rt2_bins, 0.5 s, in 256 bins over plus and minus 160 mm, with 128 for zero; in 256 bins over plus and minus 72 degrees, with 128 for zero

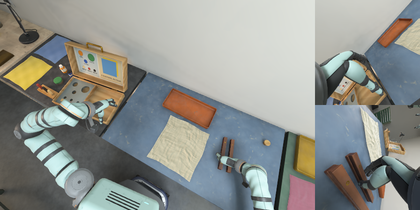R 558 -294 26, 47 9 -88, -18 98 0, 23, tips 13 19 105, 17 54 106, 3 55 105. L 393 288 306, 0 0 -100, -100 0 0, 81, tips 13 10 103, 18 -89 104, 3 -90 105. Base. Camera 268 -47 910, 40 24 -89, 49 -87 -1

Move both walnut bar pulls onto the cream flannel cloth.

0 138 122 139 126 139 128 0 128 109 128 128 148 129 129 150 129 128 128 128 128 128 128 0 128 128 128 128 128 128 128 128 128 128 128 128
